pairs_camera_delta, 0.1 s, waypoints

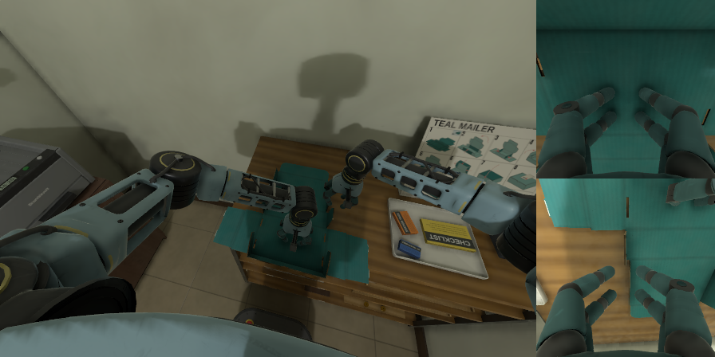R 230 70 676, -2 56 83, -97 -23 13, 26, tips 19 -21 131, 19 21 131, -19 21 131, -19 -21 131. L 89 198 691, 0 61 79, -96 -21 16, 30, tips 18 24 130, 19 -22 130, -19 -20 130, -19 21 130. Base. Camera 1545, 0 -61 -79

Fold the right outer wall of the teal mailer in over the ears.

R: position x=+0 y=+0 z=+1 rotation rx=+0.1 ry=+0.0 rz=+0.1 grip=+1 index index_x=+0 index_y=+0 index_z=+0 middle middle_x=+0 middle_y=+0 middle_z=+0 ring ring_x=+0 ring_y=+0 ring_z=+0 | L: position x=+0 y=-1 z=+0 rotation rx=-0.1 ry=-0.1 rz=+0.0 grip=+13 thumb thumb_x=+0 thumb_y=+5 thumb_z=+3 index index_x=+0 index_y=-8 index_z=+2 middle middle_x=+0 middle_y=-11 middle_z=+3 ring ring_x=+0 ring_y=+10 ring_z=+3 | base forward=+0 left=+0 turn_left=+0.1
